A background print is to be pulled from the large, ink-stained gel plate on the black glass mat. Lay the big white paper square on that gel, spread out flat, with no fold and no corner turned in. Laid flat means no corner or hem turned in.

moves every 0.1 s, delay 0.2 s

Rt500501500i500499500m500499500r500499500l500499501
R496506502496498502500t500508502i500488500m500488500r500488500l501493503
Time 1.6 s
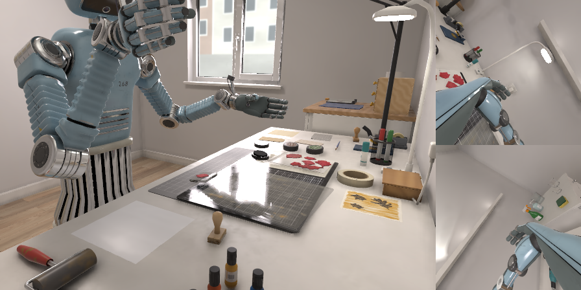C515 R486479380599484497498508400108t516523626i525655627m507655627r489656622l472656603e412552408 L543529511492486401402485510108t516477626i525345627m507345627r489344622l472344603e445557589

R491517505491495505500t500510502i500488500l500491503
R484528507486491507500t500510500i500488500m500488500r500488500l500488501
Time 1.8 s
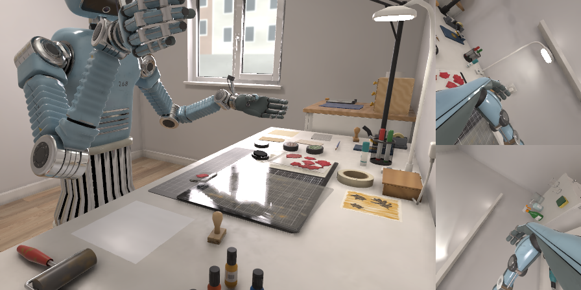C515 R486479380599484498499508400108t516524626i525654627m507654627r489655623l472655604e412552408 L543529511492486401402485510108t516477626i525345627m507345627r489344622l472344603e445557589

R480535509481488510500t500512500i500488500m500488500r500488500l500489499e417517495 L499499500
R479539512478487511500t500510500i500488500m500488500r500488500l500489499e405508497
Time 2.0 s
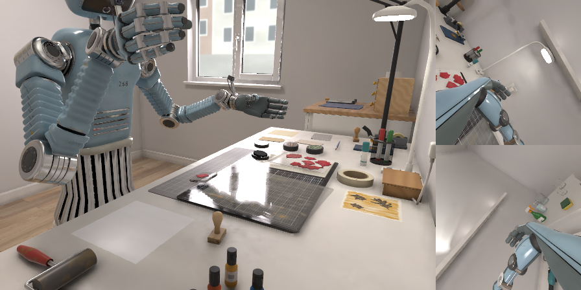C515 R483484382599489504503499400096t516531628i525644627m507644627r489645622l473647607e405555408 L543529511492486401402485510108t516477626i525345627m507345627r489344622l472344603e445557589

R479541513478486512500t500508499i500488500m500488500r500488500l500489500
R480542513478486512500t500506499i500488500m500488500r500488500l500488500
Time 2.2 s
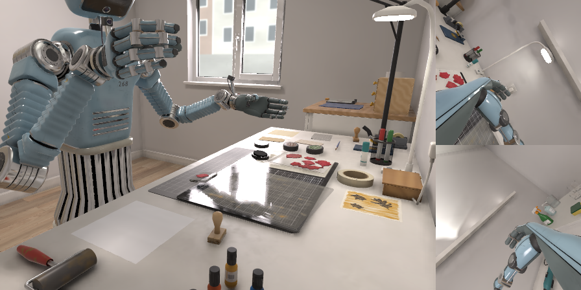C515 R479493384599498514513484402083t516536629i525636627m506636627r489637622l473639606e388559407 L543529511492486401402485510108t516477626i525345627m507345627r489344622l472344603e445557589

R480541512477486512500t500505499i500488500m500488500r500488500l500488500 L500500500
R481542512477486512500t500510500i500495500m500495500r500495500l500495500
